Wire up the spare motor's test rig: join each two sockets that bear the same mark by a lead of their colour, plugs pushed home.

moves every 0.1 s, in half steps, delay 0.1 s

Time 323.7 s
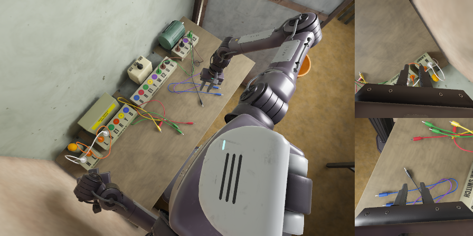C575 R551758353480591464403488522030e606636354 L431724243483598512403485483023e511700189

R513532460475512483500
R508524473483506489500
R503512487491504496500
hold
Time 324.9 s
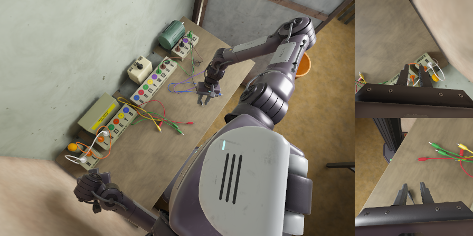C575 R545756334483592466402481497030e606636354 L431724243483598512403485483023e511700189

R452490458536460512500
R432500471540470503500
R419506478541480499500e457576507
R415494460524478498500
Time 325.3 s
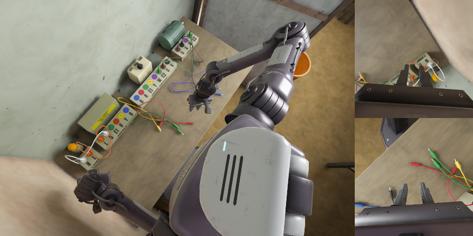C575 R530755327485598490407483468030e601646355 L431724243483598512403485483023e511700189

R419480435506470499500
R430472417492464501500
R442468411482462504500
R446476413485460506500
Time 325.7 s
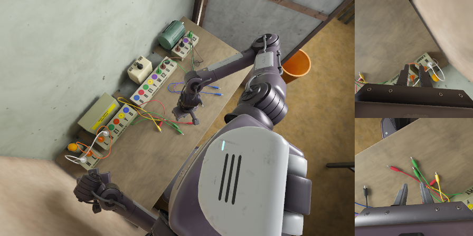C575 R514749310487598483419480445030e587661355 L431724243483598512403485483023e511700189

R444488419494456508500
R445500433501458508500
R452510448506462509500
R467512465507472508500
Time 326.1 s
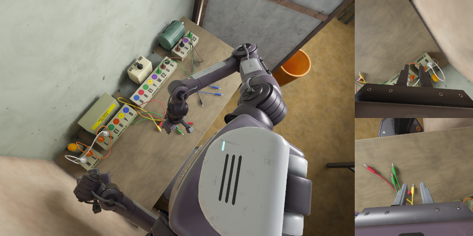C575 R502748295487597478442475423030e572671352 L431724243483598512403485483023e511700189

R480508477506482505500e465512493
R491504488
hold
R501502498500500500500
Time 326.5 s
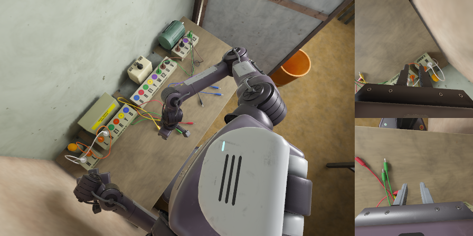C575 R499749292487597480449476418030e567673351 L431724243483598512403485483023e511700189

hold
R504502501
R514500511498502499500
R526500525497506498500
R543504546494510498500
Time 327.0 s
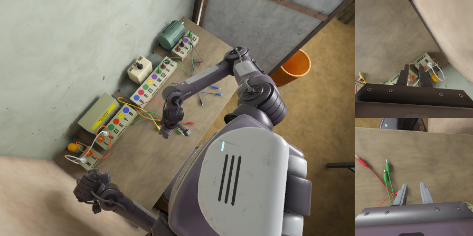C575 R502749295488597479447476419030e571671352 L431724243483598512403485483023e511700189

R561506562492514497500
R573510576492520494500
R576514585493526490500
R570516589495534484500
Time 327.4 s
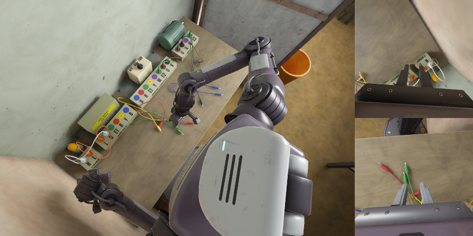C575 R517751312489596475434474429030e589659355 L431724243483598512403485483023e511700189

R563518589494538478500
R562518590492534474500
R562516593489528472500
R566516595483522472500
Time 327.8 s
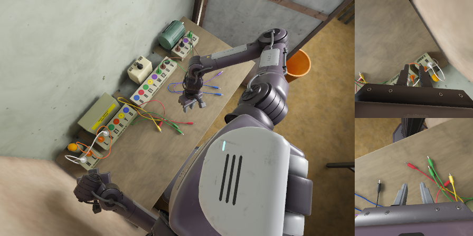C575 R531755333501595470414485451030e594652356 L431724243483598512403485483023e511700189

R565518593482516474500e484498508
R560524583487516477500
R552530567490516480500
R539530545494512485500
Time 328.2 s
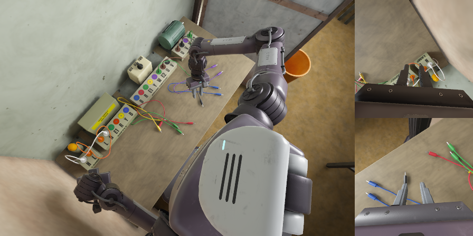C575 R544760351513590458407496464030e589654357 L431724243483598512403485483023e511700189

R522526527499508492500
R510516510501504496500
hold
R501500498
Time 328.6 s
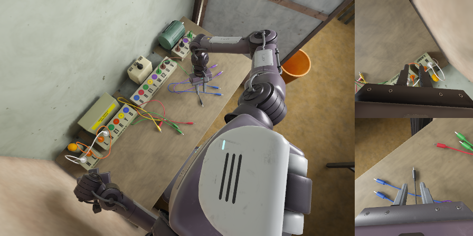C575 R547763355515589457405500467030e587656357 L431724243483598512403485483023e511700189

hold
R500502500503498500500
R498504503509498502500
R494504508515498507500
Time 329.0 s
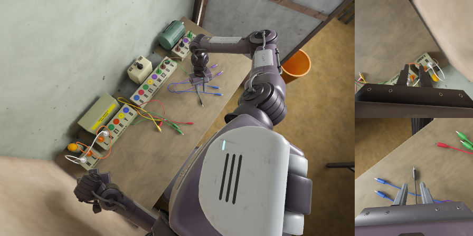C575 R547763356515590460406500466030e587656357 L431724243483598512403485483023e511700189

R492504517527498511500
R489504524537498514500
R487504527541496516500
R485504526539496515500
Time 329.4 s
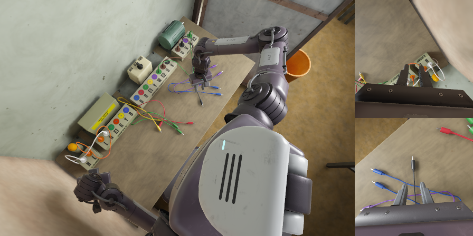C575 R544764361506598484407500464030e595649357 L431724243483598512403485483023e511700189

R490502520530496510500
R493502512520498507500
R497502508509500504500
R500500500
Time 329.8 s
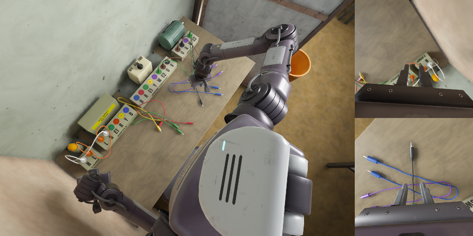C575 R542764365500600500407500463030e598647356 L431724243483598512403485483023e511700189

hold
hold
R503508490502500501488
R507518480502502501500
R513530470500504500500
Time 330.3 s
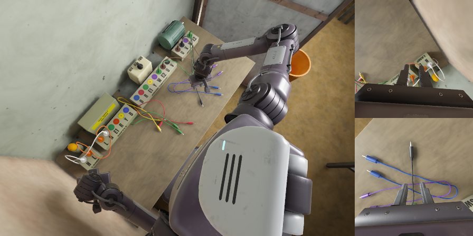C575 R543765363500600500407500463030e599647356 L431724243483598512403485483023e511700189

R514540465500506500500
R513546467500506500500
R509546474
R508538483
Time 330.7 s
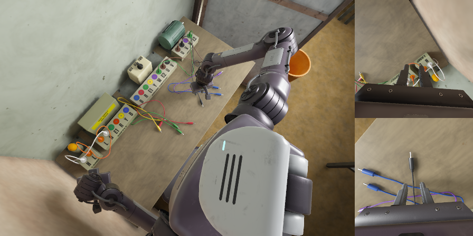C575 R545774357500600500406500467021e598652354 L431724243483598512403485483023e511700189

R504526491
R501512496
R501504498
hold
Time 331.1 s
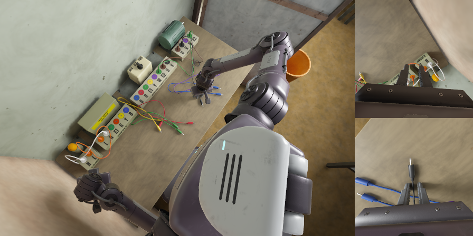C575 R546779355500600500406500467018e597654354 L431724243483598512403485483023e511700189

R501500498500500500482
hold
hold
hold
hold
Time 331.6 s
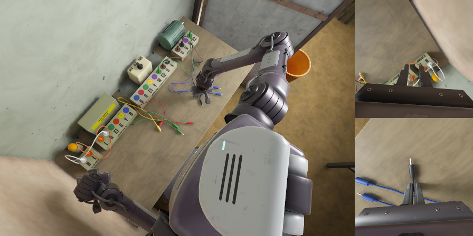C575 R546779355500600500406500467003e597654354 L431724243483598512403485483023e511700189

hold
hold
hold
hold
